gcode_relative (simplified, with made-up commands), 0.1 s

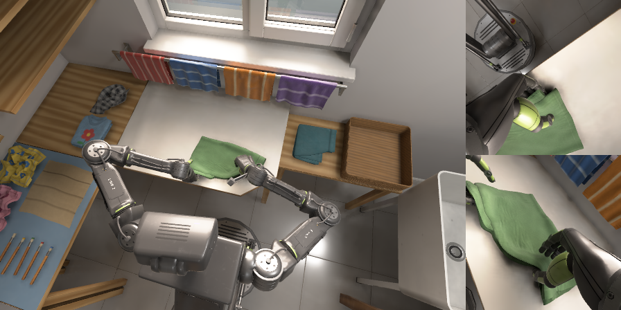R 423 -36 843, -3 12 -99, 83 56 4, 36, tips 15 21 124, 21 72 125, 4 72 125, -12 72 122, -28 74 110. L 389 205 839, 78 8 -62, 62 -1 78, 36, tips 15 -22 124, 21 -72 125, 4 -72 126, -12 -73 121, -28 -75 109. Base. Camera 80 -161 1887, 36 16 -92, 24 -97 -7

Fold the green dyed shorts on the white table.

T1 G91 G1 X-7.8 Y-2.9 Z6.0 A0.0 B1.7 C2.3 S35.9
T2 G91 G1 X-6.2 Y2.9 Z5.8 A-0.2 B2.3 C0.2 S35.2
